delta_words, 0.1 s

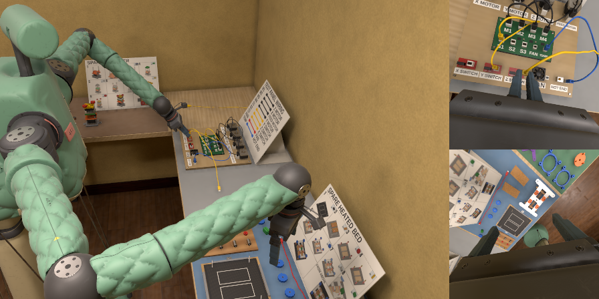R 165 812 757, 0 100 0, -49 0 -87, 110. L -170 1146 1816, 56 82 9, 16 0 -99, 11. Base. Camera 1246, 1 56 83, 100 -2 0

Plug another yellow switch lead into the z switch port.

R right 1 down 1 L left 5 down 33 away 4 ccw 1 tipright 1 close 11 B500500500
